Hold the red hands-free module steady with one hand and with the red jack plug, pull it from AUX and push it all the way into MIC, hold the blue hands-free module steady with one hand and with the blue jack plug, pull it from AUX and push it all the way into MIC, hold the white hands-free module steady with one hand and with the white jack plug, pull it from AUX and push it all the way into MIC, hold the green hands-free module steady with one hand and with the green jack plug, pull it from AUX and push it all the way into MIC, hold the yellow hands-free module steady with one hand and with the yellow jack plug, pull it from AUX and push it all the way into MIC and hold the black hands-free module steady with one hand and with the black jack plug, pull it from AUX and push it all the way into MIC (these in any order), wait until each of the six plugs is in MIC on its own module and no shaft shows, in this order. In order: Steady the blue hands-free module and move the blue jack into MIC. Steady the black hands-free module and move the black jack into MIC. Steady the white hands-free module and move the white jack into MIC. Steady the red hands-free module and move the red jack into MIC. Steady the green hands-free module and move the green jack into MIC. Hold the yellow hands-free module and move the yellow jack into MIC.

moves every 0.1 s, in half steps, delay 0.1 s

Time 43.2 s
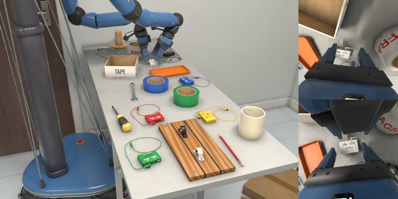C529 R505649644451587492483500599080e478573598 L492650647517599503484500599068e403590648

hold
hold
R500512500 L499510502
R500524500 L501522503501500498500
R500524500 L501524503
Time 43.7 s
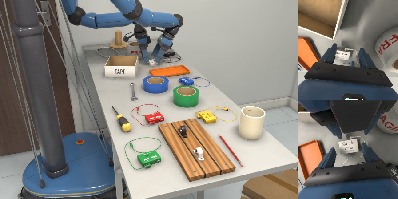C529 R505651644451586491483500599080e478572598 L492652647517599503484500599068e403590648

R500522500 L500522500
R500516500 L500516500
R500510500 L500510500
R500504500 L500504500
hold
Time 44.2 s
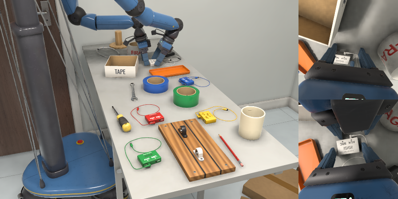C529 R505655644450586491483500599080e481569601 L493657647517598503484500599068e403590648

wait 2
R500500500500500500460
R500500500500500500460
R500500500500500500460
hold
R500498500500500500460
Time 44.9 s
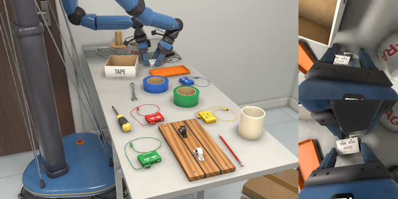C529 R505655644451587491483500599067e481569601 L493657647517598503484500599068e403590648

R500498500501500498490
R500500500500500500490
R498500499500500500490
hold
hold
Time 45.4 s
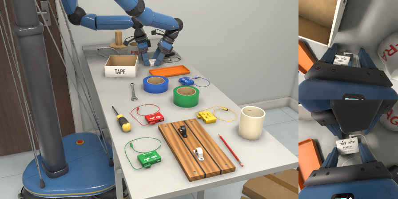C529 R505655644451587492484500599064e481569601 L493657647517598503484500599068e403590648

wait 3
L500500500500500500460
L500500500500500500460
L500498500500500500460
L500498500500500500460
L500500500500500500460
L498500499500500500466
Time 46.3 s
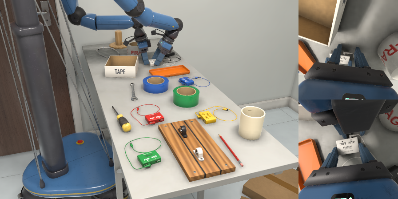C529 R505655644451587491483500599064e481569600 L493657647517598503484500599034e403590648

hold
hold
hold
hold
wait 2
R506500500 L502500501
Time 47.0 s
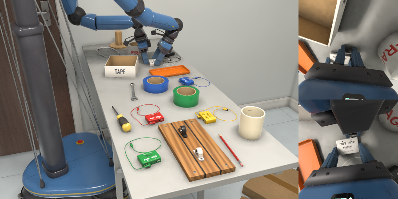C529 R505655644451587492484500599064e481569600 L493657647518598503484500599022e403590648

R512500502 L510500502
R518500503 L516498502
R520500503 L518498503
R514498501
R506498500 L494498498
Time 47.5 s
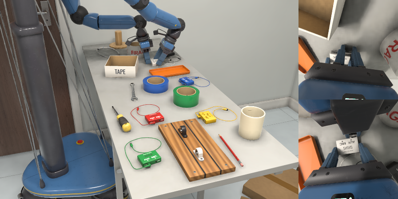C529 R509655644451587492484500599064e486562604 L496657648517598503484500599022e406589648

L480500497
L474500496
L475500492
L487500489
L498500482
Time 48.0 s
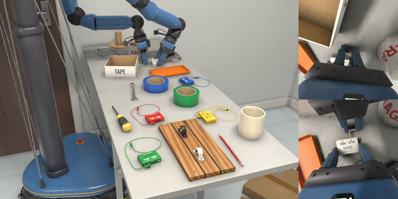C529 R509655644451587492483500599064e487561605 L492657646518598503484500599022e402590648

L504500474
R500500500 L506500474
L507498481
L504498489
L502498494
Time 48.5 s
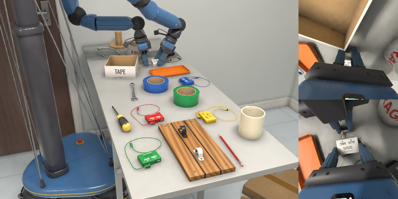C529 R509655644451587492484500599064e487561605 L493657641517598503484500599022e404590646

hold
hold
L500500500
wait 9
L504500501
L507498503
L508498501
